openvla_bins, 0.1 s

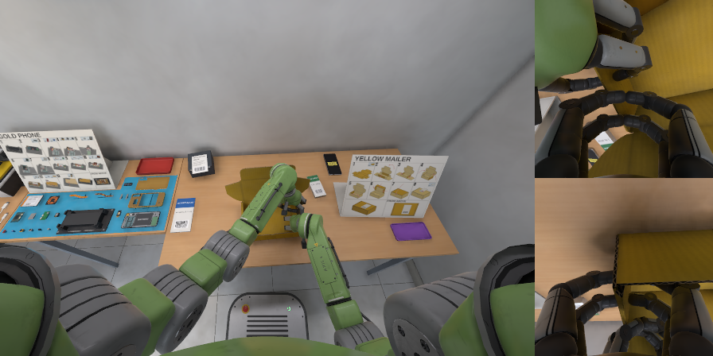R 129 192 876, -3 15 99, -100 6 -4, 10, tips 18 -12 127, 18 14 130, -18 12 128, -18 -12 127. L 114 130 874, 24 55 80, -92 -12 36, 0, tips 18 8 130, 18 -5 131, -18 -6 130, -18 6 131. Base. Head 0 55. Camera 866, 0 -57 -82

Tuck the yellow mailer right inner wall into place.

128 128 128 128 128 128 0 128 128 128 128 128 128 128 128 128 128 128 128 128 130 130 128 128 128 0 128 128 128 128 128 128 128 128 128 128 128 128 128 128 128 128 128
